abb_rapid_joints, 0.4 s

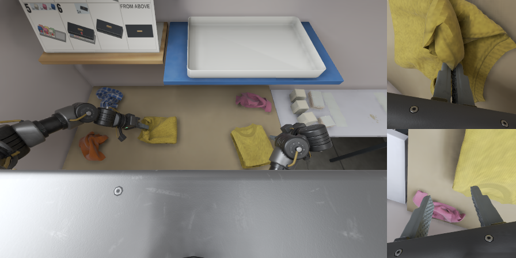R joints -1 -8 25 126 42 -99 -103, 397 -395 888, 47 1 -88, -51 82 -27, 55. L joints 40 51 -73 89 -40 1 107, 471 259 806, 17 -59 -79, 11 81 -58, 4. Torso joints 844. Base. Head 0 64. Camera 112 0 1518, 44 0 -90, 0 -100 0
T_ROB_R: MoveAbsJ [-0.9,-7.6,25.5,126.1,42.4,-99.5,-103.2], vmax, fine, tool0;
T_ROB_R: g_MoveTo 54.6;
T_ROB_L: MoveAbsJ [40.1,51.4,-72.7,89.2,-39.7,1.5,107.1], vmax, fine, tool0;
T_ROB_L: g_MoveTo 4.4;
Set_torso [844.0];
Set_base [0.0,0.0,0.0];
Set_head [0.1,63.9];

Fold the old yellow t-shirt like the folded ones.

T_ROB_L: MoveAbsJ [40.1,51.6,-72.7,88.9,-39.7,1.9,106.8], vmax, fine, tool0;
T_ROB_L: g_MoveTo 26.4;
